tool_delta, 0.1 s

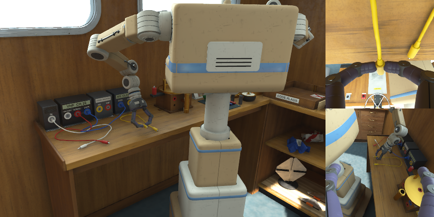R 313 111 1329, -82 44 -36, -44 -11 89, 126, tips 0 -74 146, 0 74 147. L -81 529 1153, 31 86 -41, 80 0 60, 8, tips 0 13 129, 0 -11 130. Base. Camera 562, 1 35 94, 100 -2 0

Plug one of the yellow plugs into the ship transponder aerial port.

R500500500 L491502476496502493492t500490494i500517489
